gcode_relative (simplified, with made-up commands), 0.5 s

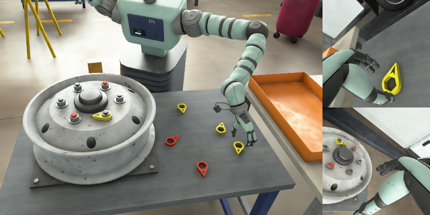R 455 -105 469, 0 0 -100, 100 0 0, 81, tips 13 -10 103, 18 89 104, 3 90 105. L 522 560 43, 0 0 -100, -51 -86 0, 55, tips 13 -5 105, 18 -73 106, 3 -73 106. Base. Camera 1318 484 783, -74 -24 -63, -34 94 4

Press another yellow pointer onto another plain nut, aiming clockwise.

T2 G91 G1 X0.9 Y-0.2 Z-11.3 A0.0 B0.0 C0.0 S47.0
T2 M100 (thumb) 0.1 -5.7 0.1
T2 M100 (index) -0.9 1.8 0.0
T2 M100 (middle) 0.0 5.2 0.0
